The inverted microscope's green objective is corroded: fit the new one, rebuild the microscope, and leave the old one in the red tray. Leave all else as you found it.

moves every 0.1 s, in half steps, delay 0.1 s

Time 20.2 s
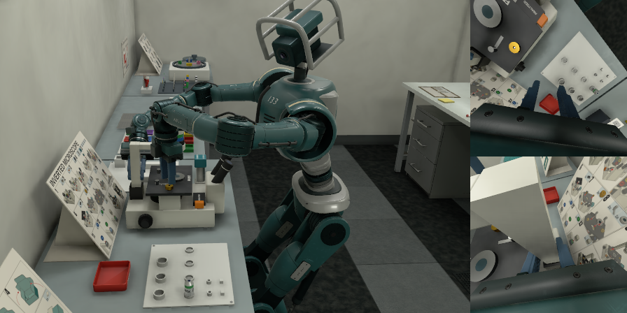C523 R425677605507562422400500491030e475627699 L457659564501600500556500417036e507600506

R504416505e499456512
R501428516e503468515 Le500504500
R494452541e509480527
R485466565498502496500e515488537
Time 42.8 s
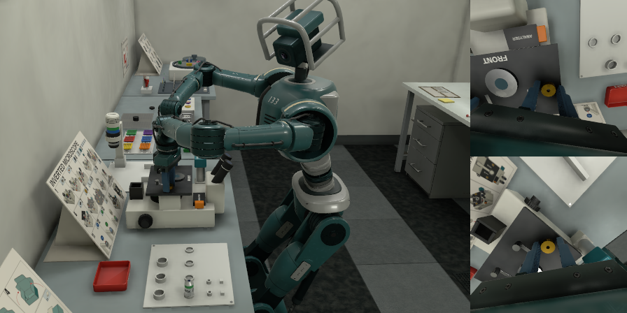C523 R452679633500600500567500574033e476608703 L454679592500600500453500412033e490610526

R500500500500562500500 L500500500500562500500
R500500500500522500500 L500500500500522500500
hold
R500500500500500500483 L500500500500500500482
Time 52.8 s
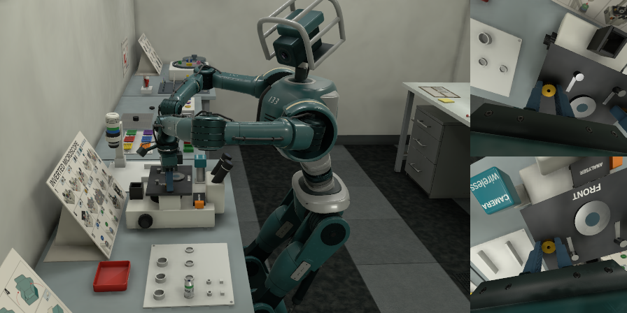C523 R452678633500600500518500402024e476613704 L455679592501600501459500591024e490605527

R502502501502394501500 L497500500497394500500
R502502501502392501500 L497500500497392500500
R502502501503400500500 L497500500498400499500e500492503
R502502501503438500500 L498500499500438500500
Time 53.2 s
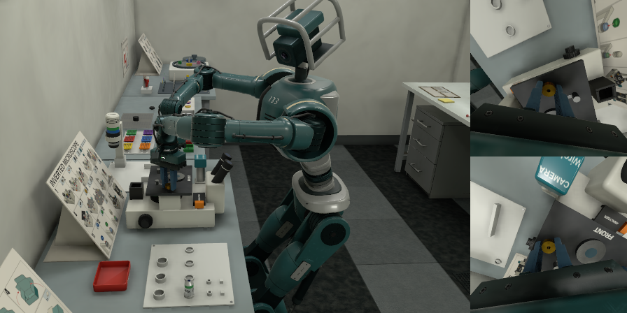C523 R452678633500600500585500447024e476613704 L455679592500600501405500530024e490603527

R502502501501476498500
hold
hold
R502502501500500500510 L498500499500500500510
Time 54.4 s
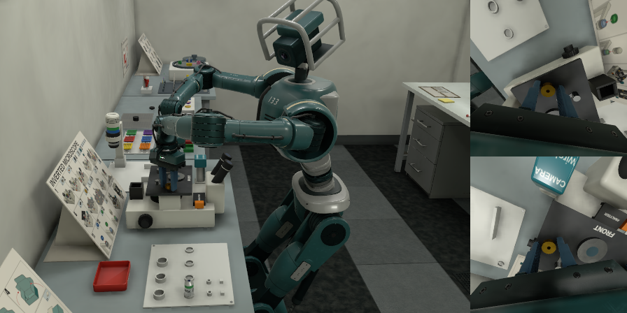C523 R452678633500600500551500414033e476612704 L454679592500600500430500571033e490604527

R500502500498606499500 L500500500502606501500e500508497
R500500500498604499500 L500500500500606500500
R502500501498606499500 L500500500500606500500e499504502
R500500500500606500500e500492497 L500500500502606501500
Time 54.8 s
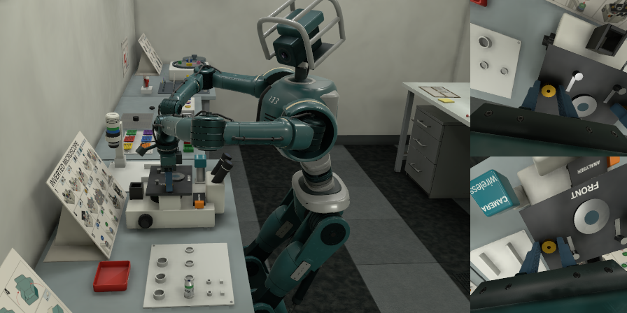C523 R452678634500600500463500407033e476612704 L454679592500600500513500599033e490605527

R500500500500606500500 L500500500502606501500
R500500500498606499500 L500500500500606500500e500508497
R500500500498606499500 L500500500500606500500
R500500500498606499500 L500500500502606501500e500502500
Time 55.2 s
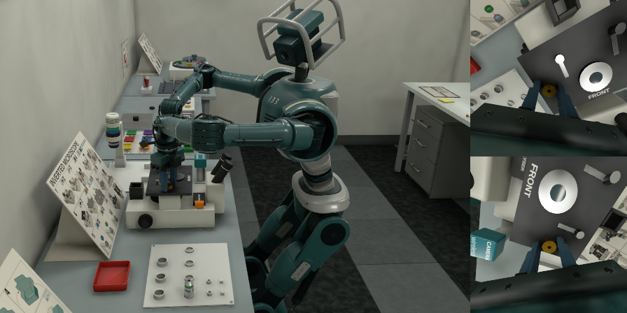C523 R452678633500600500412500453033e476611704 L454679592500600500574500567033e490607526

R500500500498604499500e500496497 L500502500502604501500
R500500500498606499500 L500500500500604500500
R500500500498606499500 L500500500500606500500
R500500500498604499500e500494497 L500500500502606501500e500500500
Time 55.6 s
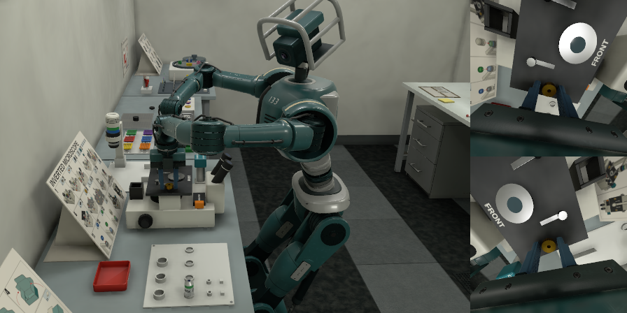C523 R452678633500600500408500539033e476611704 L454679592500600500599500484033e490608526

R500500500498606499500 L501500498502606501500
R500500500498606499500 L500500500500606500500
R500500500498606499500e500492497 L500502500500606500500e499504502
R498500499498606499500 L500500500502604501500
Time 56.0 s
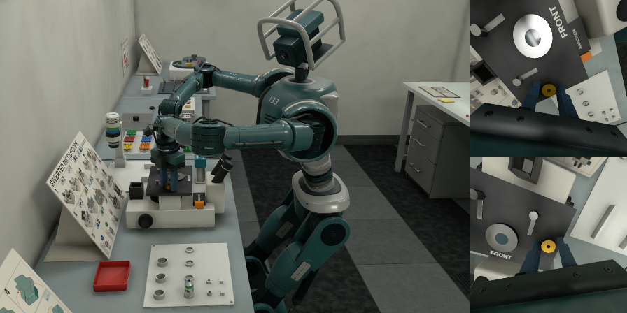C523 R452678633500600500456500590033e476609703 L454679592500600500565500424033e490609526

R500500500500604500500 L500498500502604501500
R500500500498604499500 L500500500500606500500e499502502
R500500500498606499500 L500500500500606500500
R500500500498606499500e500492497 L500500500502606501500
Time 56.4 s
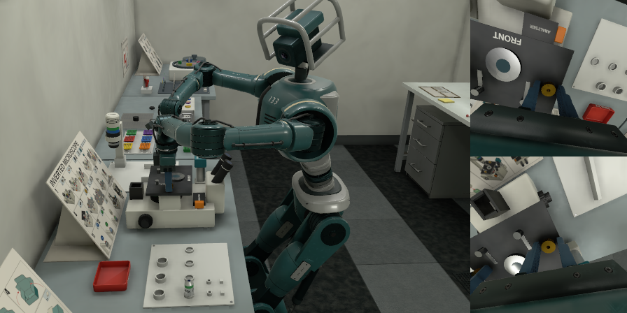C523 R452678634500600500533500594033e476609703 L454679592500600500491500400033e490610526

R501500498498606499500 L500500500502606501500
R501500498498598499500 L500500500500598500500e500500500
R500500500500560500500 L500500500500560500500
R499500502500522500500 L500500500500522500500
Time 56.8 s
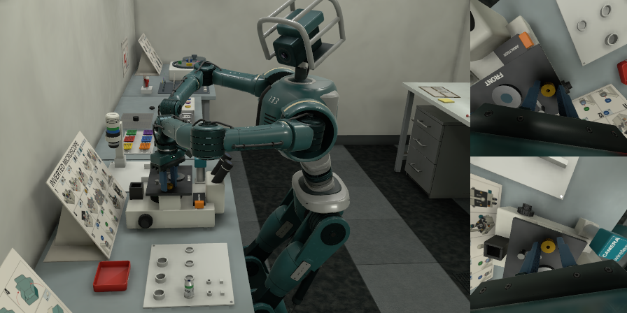C523 R452678633500600500584500554033e476608703 L454679592500600500432500427033e490610526

R500500500
R500500500500500500482 L500500500500500500482
hold
hold
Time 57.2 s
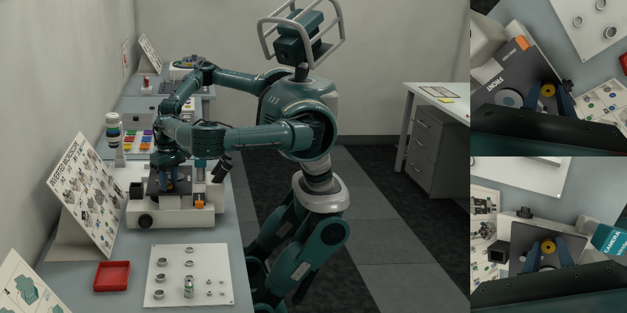C523 R452678633500600500585500553025e476608703 L455679592500600500430500428025e490610526

hold
hold
R502494501 L498494499
R502490501500492500500 L498490499500492500500
R502490501500456500500 L498490499500456500500
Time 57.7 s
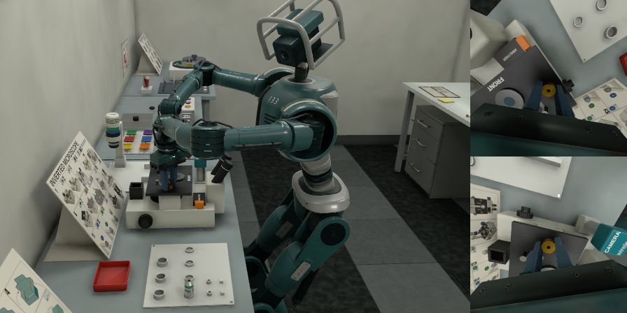C523 R452678633500600500584500555024e476608703 L455679592500600500432500427024e490610525

R502490501502416501500e500496497 L498490499500416500500
R502490501502398501500e500494497 L498490499500396500500
R502490501502392501500 L498490499497392500500
R502490501502392501500 L498490499497392500500e499486504
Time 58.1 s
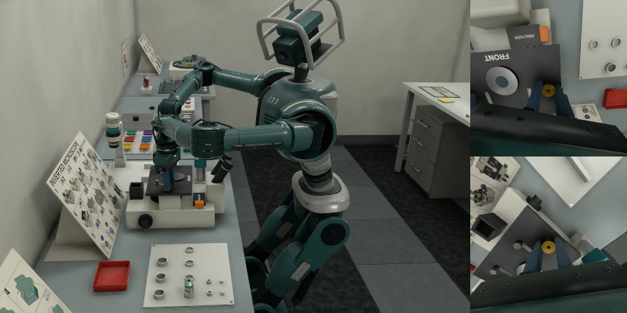C523 R452678633500600500528500596024e476608703 L455679592501600500495500400024e490610526

R502490501502394501500 L498490499499392502500e500484503
R502490501502392501500 L498490499499392502500
R502490501502392501500 L498490499497392500500
R502490501502392501500e500498500 L498490499497392500500
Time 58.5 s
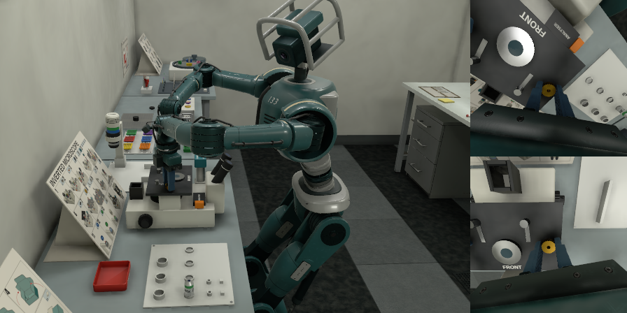C523 R452678633501600500451500587024e476610703 L455679592501600500568500427024e490609526

R502490501502394501500e502494504 L500490500497392500500
R502490501500392503500e502496504 L500490500499392502500
R502490501500392503500e500500500 L499490502500392500500
R502490501502392501500e500498500 L497490500498392499500
